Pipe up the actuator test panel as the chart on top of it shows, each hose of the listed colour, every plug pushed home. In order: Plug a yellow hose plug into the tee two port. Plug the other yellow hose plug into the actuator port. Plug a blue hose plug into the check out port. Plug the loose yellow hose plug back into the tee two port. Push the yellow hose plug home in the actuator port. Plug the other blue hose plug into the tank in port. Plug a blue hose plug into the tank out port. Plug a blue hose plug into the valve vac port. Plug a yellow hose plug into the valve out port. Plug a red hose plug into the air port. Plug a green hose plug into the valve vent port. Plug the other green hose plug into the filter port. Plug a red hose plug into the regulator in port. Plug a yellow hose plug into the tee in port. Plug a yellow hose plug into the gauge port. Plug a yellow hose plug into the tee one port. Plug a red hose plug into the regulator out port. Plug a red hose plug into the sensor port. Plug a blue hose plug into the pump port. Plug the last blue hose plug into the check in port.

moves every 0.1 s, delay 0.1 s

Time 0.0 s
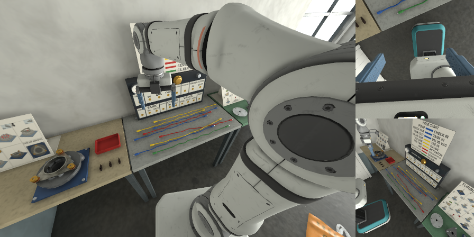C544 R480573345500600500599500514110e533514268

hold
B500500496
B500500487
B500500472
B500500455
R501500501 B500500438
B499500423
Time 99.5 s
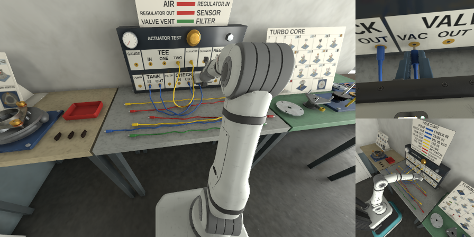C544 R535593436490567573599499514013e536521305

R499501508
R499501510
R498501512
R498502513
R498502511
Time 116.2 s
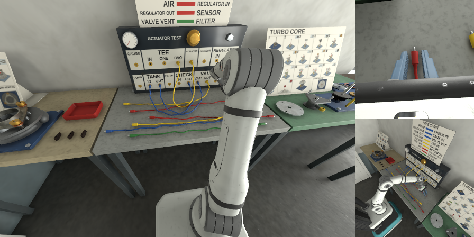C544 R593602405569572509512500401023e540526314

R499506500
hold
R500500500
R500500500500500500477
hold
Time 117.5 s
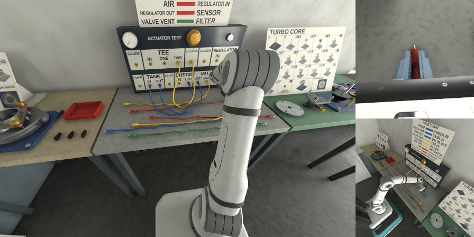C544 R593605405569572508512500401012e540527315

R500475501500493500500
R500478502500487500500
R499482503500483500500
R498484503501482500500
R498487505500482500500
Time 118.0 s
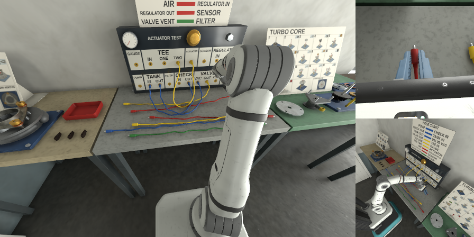C544 R593594406567571522531500405012e540522305

R498487506500482500500
R497488508500481500500
R496490510500481501500
R496492511500481501500
R495494513500481500500
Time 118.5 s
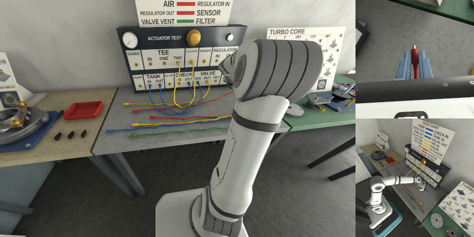C544 R592588410557572541559500419012e540519299

R495495513500482500500
R495497514500482500500
R495499514500481500500
R496499513500481500500
R496500514500481500500
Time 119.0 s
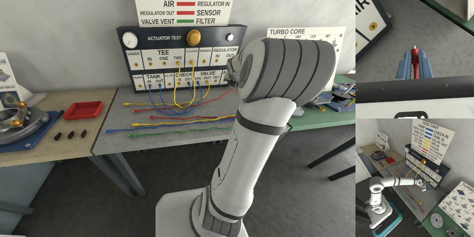C544 R589586417540572557582500443012e541519297

R496500514500481500500
R496501514500481500500
R497501514500482500500
R497502514500481500500
R497502514500481500500
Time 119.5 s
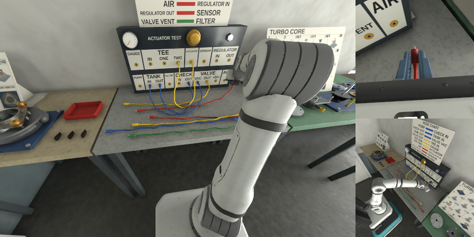C544 R587586424518572567597500474012e545520300

R497502514500481500500
R497502515500482500500
R497503517501483500500
R496504518501486500500
R497504519500492500500
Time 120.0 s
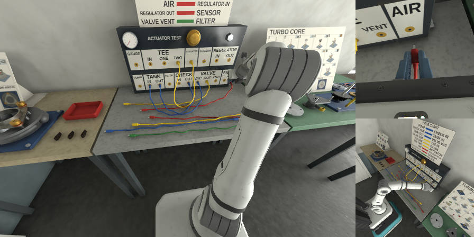C544 R585588432496572570600500507012e551525308

R497504518
R498503511
hold
hold
hold
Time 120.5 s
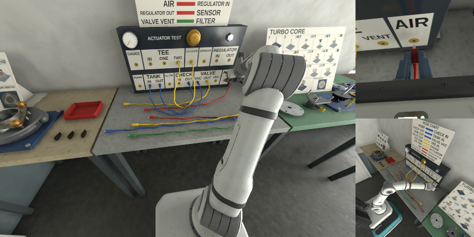C544 R584589439491572569599500514012e554528315

hold
hold
R500504502500499500500
R499509504501499500500
R499509506
R499506505501499500500
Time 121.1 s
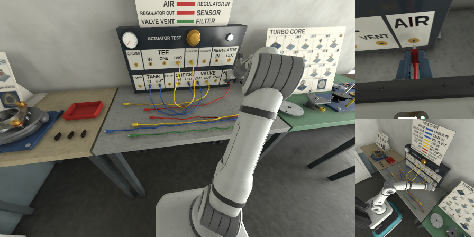C544 R584592440490571570599500515012e554529315

R499503506
R499501507
R499499508
R499500507
R498501508
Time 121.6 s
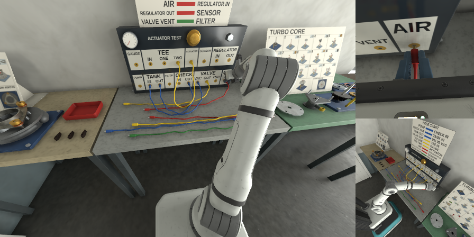C544 R584593444490571570599499515012e555531318

R498501510
R498501512
R498502514
hold
hold
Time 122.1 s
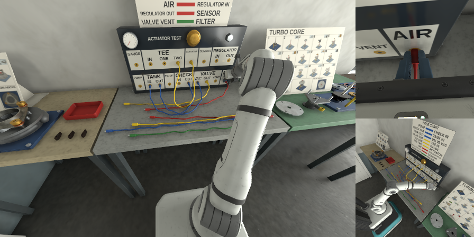C544 R583593446489572569599500516012e555532322

R499501504
R500500499
R500500498
hold
hold
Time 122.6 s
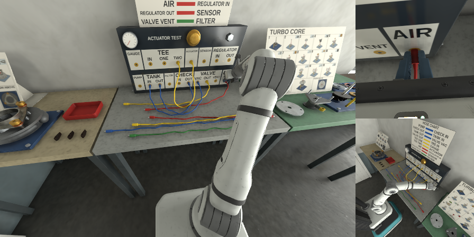C544 R583593446490570570599499515012e555532320

R500499498500500501511
hold
hold
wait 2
R500500500
hold
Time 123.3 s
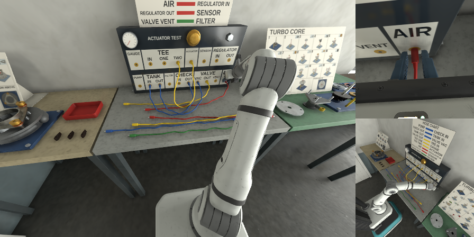C544 R583593445489570570599500515023e555532319

hold
R501492492
R503484483500501500500
R505477470500504500500
R506478463499507500500
R506482461499512500500
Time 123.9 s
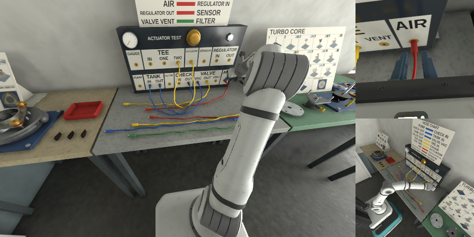C544 R585586436492570571599500511023e553527313

R506488464500517500500
R505492466500519500500
R505494465499519500500
R506496465499519500500
R506498466499520500500
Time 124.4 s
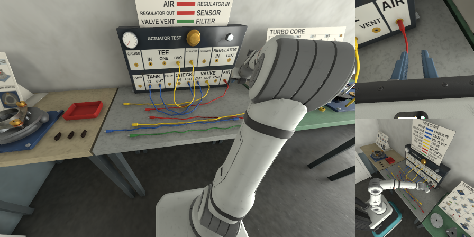C544 R588581417513571569598500480023e545519295

R505499466500520500500
R505500466500519500500
R506500465499519500500
R507501465499520500500
R506501466499520500500
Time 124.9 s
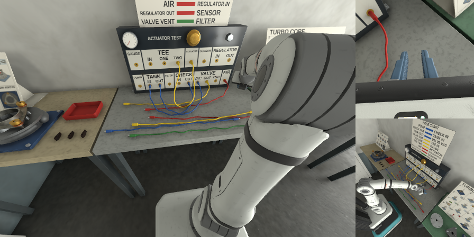C544 R591581399537571560585500448023e538515280

R506501466500520500500
R506502465500520500500
R506502465499520500500
R506502466499520500500
R506503466500520500500
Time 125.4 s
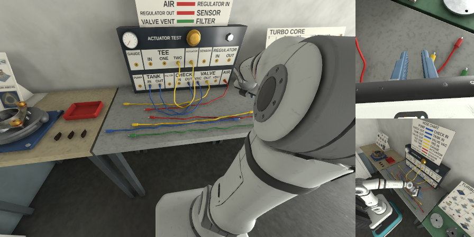C544 R594582379557571541558500419023e534514269

R507504465500520500500
R507505466499519501500
R508507467499519501500
R508509467500519500500
R510515468500518500500
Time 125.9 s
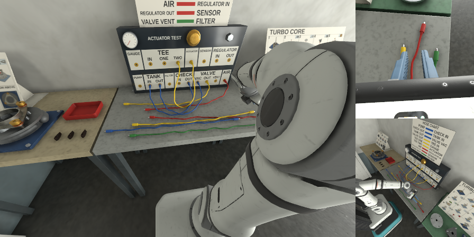C544 R598584362566572521530500405023e532514266

R511519471499515500500
R510521481499509500500
R508520492
R505513498
hold
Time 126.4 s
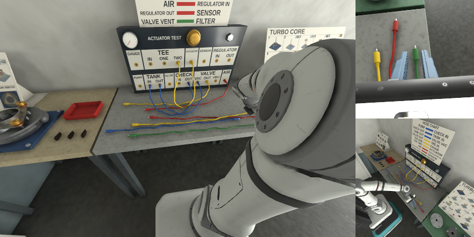C544 R603594352569572508512500401023e533514267

hold
hold
R504506501501501500500
R509514501
R510520501500501501500
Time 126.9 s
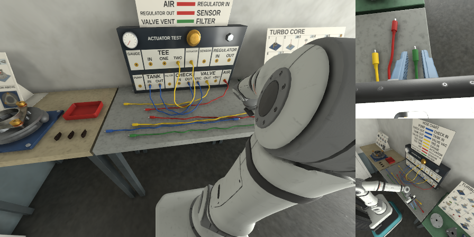C544 R604596352569572508512501401023e533514268

R508521501500501500500
R504518501500501500500
R502513501
R500506500
hold
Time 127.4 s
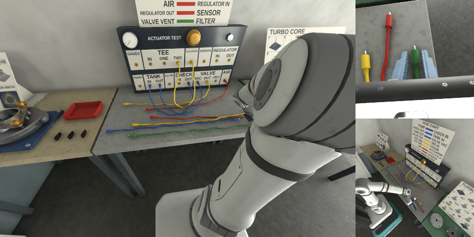C544 R607605353569572507510500401023e536514275

hold
R500500500500500500477
hold
hold
hold
hold
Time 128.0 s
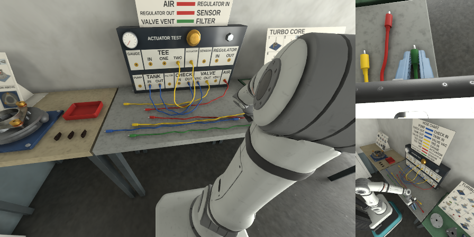C544 R607605353569572507510500401013e536514275

hold
R500488500
R499476502500499500500
R495468510500494500500
R491468519500489500500
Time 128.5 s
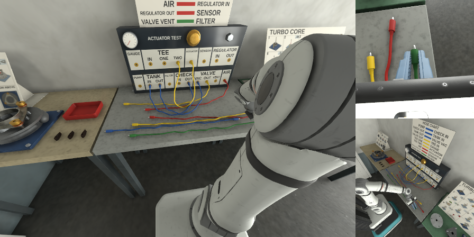C544 R607599354569572508512500401012e535514273

R487474525500485500500
R485482528500482500500
R484489530500481500500
R484492531501480500500
R484494531501480500500
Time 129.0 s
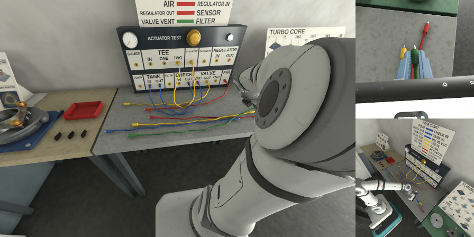C544 R598588369562572531544500410012e533514268

R483496530500480500500
R483497531500481500500
R484498532500481500500
R484498531500480500500
R483498531500480501500
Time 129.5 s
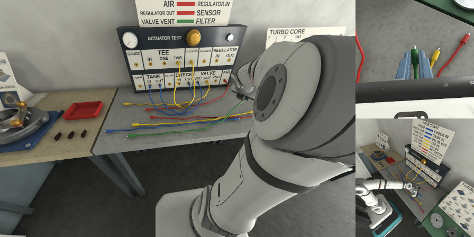C544 R591586384550572548570499429012e534514271

R483498531501481501500
R484499531501481500500
R484499531500480500500
R484499532500480500500
R485500532500480500500
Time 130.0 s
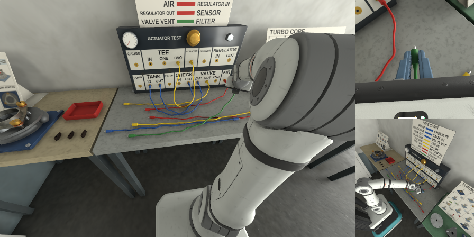C544 R582586401529572563591500458012e537515278

R485500531500480500500
R485501531500480500500
R485502532500480500500
R487502533500480500500
R488502534500481500500
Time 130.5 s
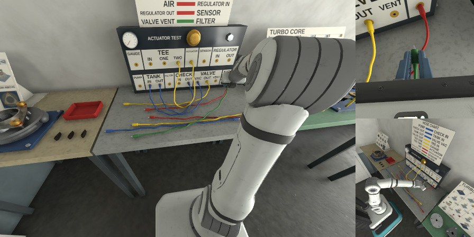C544 R574586418505572569600500492012e541517291

R488504536500484500500
R489505537501488500500
R492506532
R496504523500498500500
R498502511
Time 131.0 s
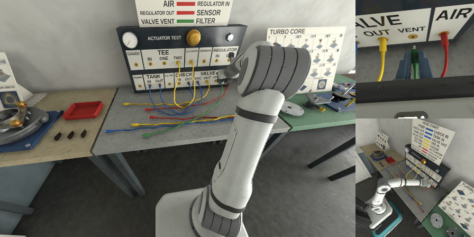C544 R569589435491572569599500514012e546523308

hold
R500499500501500500500
R500499500
hold
hold
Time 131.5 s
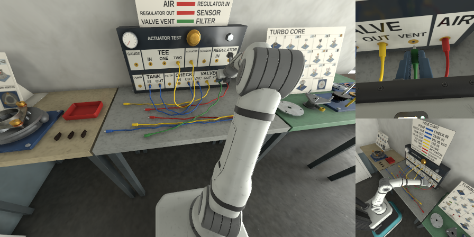C544 R568589437490572569599500514012e547525310

hold
hold
hold
hold
R499505501
R498510503500499500500
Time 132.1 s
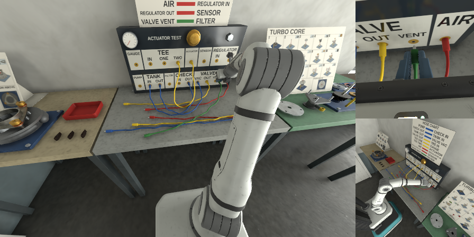C544 R568589437491572569599500514012e547525310

R498511504
R499507505
R499503506
R499501507
R499500507
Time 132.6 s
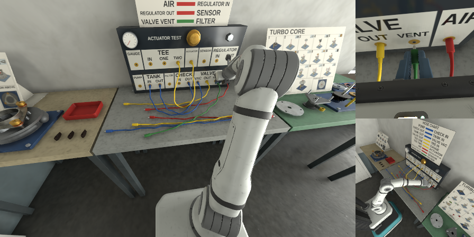C544 R568593440490572569599500515012e547526313

R499500507501499500500
R499501508
R499501510
R498501512
R498502513
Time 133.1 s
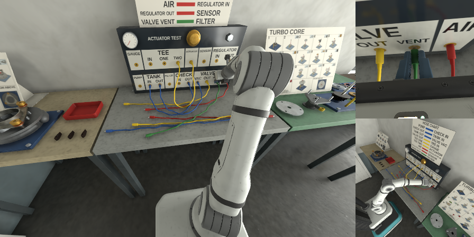C544 R567593443489572569599500516012e548528316

hold
hold
R499501503
R500500499
R500500498
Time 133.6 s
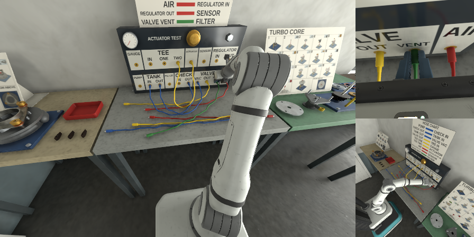C544 R567593444489572569599500516012e548528316

hold
R500500498
hold
R500500498499500500511
hold
hold
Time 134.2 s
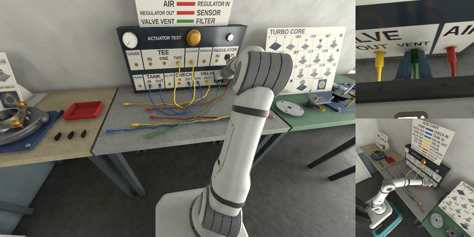C544 R567593443490571569599500515012e548528316

hold
hold
hold
R502492491
R503484481500500501500
R504477469500499501500
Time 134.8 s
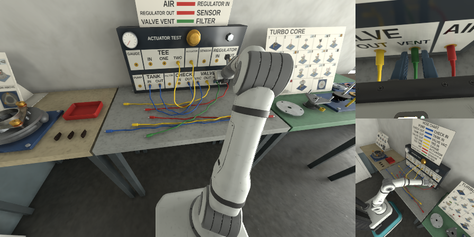C544 R567593442489572569599500515023e548527314

R505478461500496500500
R504482453500490500500
R499489449500485500500
R488495453500482501500
R476498457500480501500
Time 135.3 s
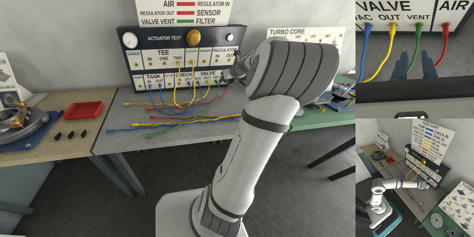C544 R568582418478571567595500531023e545518294

R468500461500480501500
R464500464500480500500
R462500466500480500500
R461500467500479501500
R460501468500479501500
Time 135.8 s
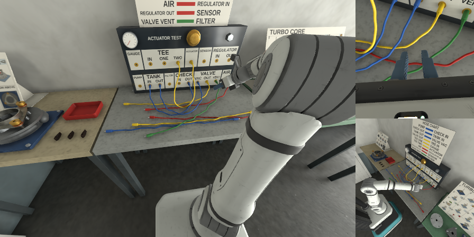C544 R553582400458570557581500559023e541516284

R460501469500480501500
R460500469500480501500
R460500468500479501500
R460500468500479501500
R459501469500479501500
